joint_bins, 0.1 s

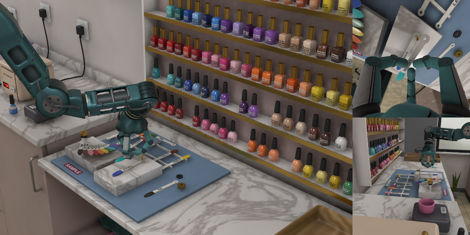R joints 39 19 74 38 -111 69, 410 -186 899, 0 1 -100, -18 -98 -1, 12, tips 0 -17 137, 11 6 137, -12 7 136. Torso joints 826. Base. Camera -672 -1148 1709, 73 53 -43, 59 -81 -1

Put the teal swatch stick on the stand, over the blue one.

128 126 129 128 129 128 19 128 128 128 128 128 128 128 128 128 128 128 128 128
